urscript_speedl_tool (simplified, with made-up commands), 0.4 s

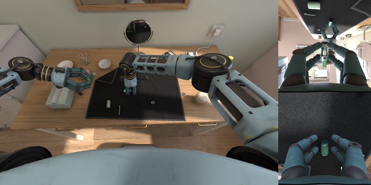R -44 583 353, 0 100 0, 1 0 -100, 34, tips 19 -25 131, 19 25 131, -19 25 131, -19 -25 131. L -234 427 301, 87 48 8, -11 2 99, 14, tips 19 15 130, 19 -15 130, -19 -17 130, -19 16 130. Base. Head 0 60. Camera 618, 0 87 49, 100 0 0

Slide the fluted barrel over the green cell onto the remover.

right: speedl(in_tool([0.000, -0.001, 0.018, 0.01, 0.00, 0.00]), a=5)
right: rq_move(200)
right: set_thumb([0.000, 0.013, 0.000])
right: set_index([0.000, -0.012, 0.000])
right: set_middle([0.000, -0.012, 0.000])
right: set_ring([0.000, 0.012, 0.000])
left: speedl(in_tool([0.000, 0.000, 0.000, 0.00, 0.00, 0.00]), a=5)
left: rq_move(255)
left: set_thumb([0.000, 0.000, 0.000])
left: set_index([0.000, 0.000, 0.000])
left: set_middle([0.000, 0.000, 0.000])
left: set_ring([0.000, 0.000, 0.000])
set_base([0.000, 0.000, 0.000])
set_head([0.00, 0.00])
